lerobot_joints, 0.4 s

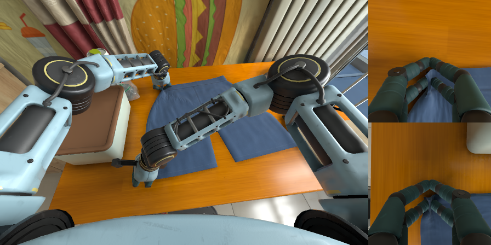R joints 95 2 -108 116 77 -48 111, 243 149 22, -6 42 -91, 99 13 0, 0, tips 19 -5 131, 19 5 132, -19 7 129, -19 -7 129. L joints 95 6 -125 49 -90 50 -28, 703 119 24, 49 10 -87, 20 -98 0, 0, tips 19 5 131, 19 -5 132, -19 -8 130, -19 9 129. Torso joints 569. Base. Head 0 55. Camera 125 0 508, 57 0 -82, 0 -100 0
{"right_j1.pos": 94.7, "right_j2.pos": 1.7, "right_j3.pos": -108.5, "right_j4.pos": 115.8, "right_j5.pos": 77.0, "right_j6.pos": -47.9, "right_j7.pos": 111.0, "right_grip.pos": 0, "right_thumb_x.pos": 18.6, "right_thumb_y.pos": -4.6, "right_thumb_z.pos": 131.0, "right_index_x.pos": 18.6, "right_index_y.pos": 4.6, "right_index_z.pos": 132.4, "right_middle_x.pos": -18.6, "right_middle_y.pos": 7.2, "right_middle_z.pos": 129.1, "right_ring_x.pos": -18.6, "right_ring_y.pos": -6.8, "right_ring_z.pos": 129.4, "left_j1.pos": 95.2, "left_j2.pos": 6.4, "left_j3.pos": -125.3, "left_j4.pos": 48.9, "left_j5.pos": -89.9, "left_j6.pos": 50.2, "left_j7.pos": -28.4, "left_grip.pos": 0, "left_thumb_x.pos": 18.6, "left_thumb_y.pos": 4.6, "left_thumb_z.pos": 131.1, "left_index_x.pos": 18.6, "left_index_y.pos": -4.8, "left_index_z.pos": 131.9, "left_middle_x.pos": -18.6, "left_middle_y.pos": -7.9, "left_middle_z.pos": 130.2, "left_ring_x.pos": -18.6, "left_ring_y.pos": 8.6, "left_ring_z.pos": 129.4, "t1.pos": 569.1, "forward.pos": 0.0, "left.pos": 0.0, "turn_left.pos": 0.0, "pan.pos": 0.1, "tilt.pos": 55.1}

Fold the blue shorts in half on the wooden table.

{"right_j1.pos": 99.1, "right_j2.pos": 5.2, "right_j3.pos": -104.0, "right_j4.pos": 119.4, "right_j5.pos": 83.3, "right_j6.pos": -50.3, "right_j7.pos": 109.1, "right_grip.pos": 0, "right_thumb_x.pos": 18.6, "right_thumb_y.pos": 19.0, "right_thumb_z.pos": 116.2, "right_index_x.pos": 18.6, "right_index_y.pos": -31.5, "right_index_z.pos": 105.7, "right_middle_x.pos": -18.6, "right_middle_y.pos": -21.5, "right_middle_z.pos": 110.3, "right_ring_x.pos": -18.6, "right_ring_y.pos": 21.8, "right_ring_z.pos": 109.6, "left_j1.pos": 97.0, "left_j2.pos": 6.9, "left_j3.pos": -125.0, "left_j4.pos": 50.7, "left_j5.pos": -89.7, "left_j6.pos": 51.4, "left_j7.pos": -28.0, "left_grip.pos": 0, "left_thumb_x.pos": 18.6, "left_thumb_y.pos": -18.8, "left_thumb_z.pos": 116.5, "left_index_x.pos": 18.6, "left_index_y.pos": 30.7, "left_index_z.pos": 106.1, "left_middle_x.pos": -18.6, "left_middle_y.pos": 23.2, "left_middle_z.pos": 109.1, "left_ring_x.pos": -18.6, "left_ring_y.pos": -21.1, "left_ring_z.pos": 110.5, "t1.pos": 568.6, "forward.pos": -0.2, "left.pos": -0.2, "turn_left.pos": 0.0, "pan.pos": -0.1, "tilt.pos": 55.0}
